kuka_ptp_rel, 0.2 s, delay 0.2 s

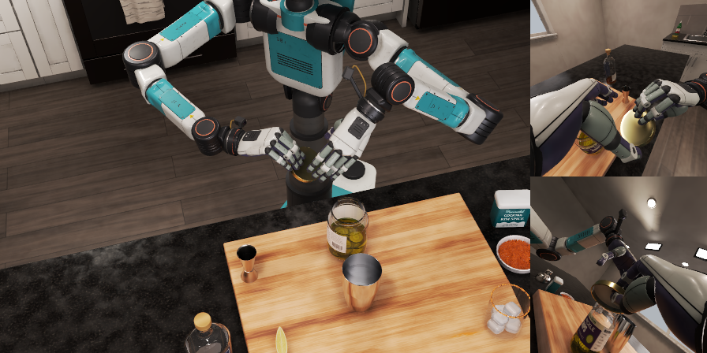R joints 89 19 -90 91 8 28 79, 446 225 232, -15 83 -54, -9 54 84, 0, tips 16 42 122, 21 55 121, 2 53 122, -13 52 120, -28 52 106. L joints 35 73 5 125 88 -81 62, 438 279 271, 9 -57 -82, -99 -17 1, 93, tips 16 11 122, 22 -104 119, 4 -105 123, -13 -106 120, -28 -102 98. Torso joints 403. Camera 1380 783 1380, -55 -39 -74, -52 85 -5

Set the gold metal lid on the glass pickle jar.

R: GRIP(0.3)
L: PTP_REL {A1 3.03, A2 -0.76, A3 -4.32, A4 -0.79, A5 0.37, A6 -0.61, A7 -0.23}
